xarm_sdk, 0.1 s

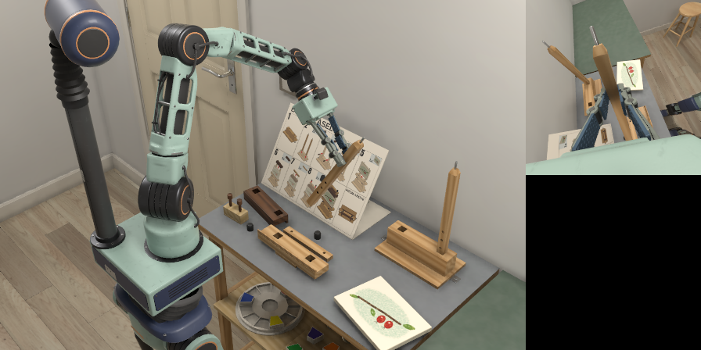R 488 -156 381, -2 -70 -72, -100 3 0, 22. Base. Camera -600 -1084 1350, 53 61 -58, 74 -68 -4
arm.set_servo_cartesian([487.8, -155.7, 380.8, -179.7, -44.1, -91.7])
arm.set_gripper_position(133)
base.move(0.0, 0.0, 0.0)

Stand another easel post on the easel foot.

arm.set_servo_cartesian([536.3, -177.0, 376.4, -179.0, -52.9, -91.5])
arm.set_gripper_position(0)
base.move(-0.2, -0.1, 0.0)
